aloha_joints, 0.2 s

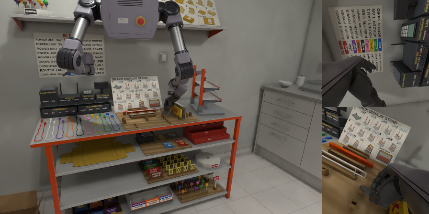R joints -29 12 99 41 -39 -27, 263 -261 62, -5 22 -97, 97 26 1, 13, tips 15 33 124, 22 61 125, 5 61 125, -11 40 66, -27 38 59. L joints -48 11 128 -70 -54 31, 235 436 354, 5 86 -51, -98 -6 -21, 96, tips 15 12 123, 26 -105 124, 5 -106 125, -16 -106 122, -40 -102 103. Torso joints 717. Base. Camera -1248 -9 555, 95 -13 -29, -13 -99 2
[-0.835, 0.193, 2.232, -1.217, -0.950, 0.543, 1.00, 0.015, 0.012, 0.123, 0.026, -0.105, 0.124, 0.005, -0.106, 0.125, -0.016, -0.106, 0.122, -0.040, -0.102, 0.103, -0.505, 0.211, 1.734, 0.720, -0.676, -0.469, 0.14, 0.015, 0.033, 0.124, 0.022, 0.061, 0.125, 0.005, 0.061, 0.125, -0.011, 0.040, 0.066, -0.027, 0.038, 0.059, 0.717, 0.000, 0.000, 0.000]

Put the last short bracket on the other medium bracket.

[-0.835, 0.193, 2.231, -1.218, -0.950, 0.545, 1.00, 0.015, 0.012, 0.123, 0.026, -0.105, 0.124, 0.005, -0.106, 0.125, -0.016, -0.106, 0.122, -0.040, -0.102, 0.103, -0.492, 0.205, 1.702, 0.733, -0.663, -0.494, 0.14, 0.015, 0.033, 0.124, 0.022, 0.061, 0.125, 0.005, 0.061, 0.125, -0.011, 0.040, 0.066, -0.027, 0.038, 0.059, 0.717, 0.000, 0.000, 0.000]
